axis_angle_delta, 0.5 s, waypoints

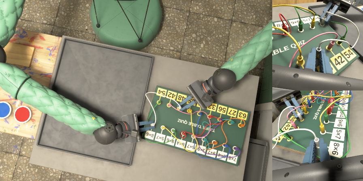R 811 144 66, -14 84 -53, 99 16 0, 11. L 732 275 65, 48 -70 -52, -82 -57 0, 11. Base. Camera 801 86 1137, -13 0 -99, -1 100 0

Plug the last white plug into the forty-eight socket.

right position: 0.0 0.0 -0.1; rotation: -0.92 0.39 -0.02 1.1; gripper: 0.0
left position: 0.1 0.0 -0.1; rotation: 0.76 0.65 -0.07 0.6; gripper: 0.0
base: 0.0 0.0 0.0
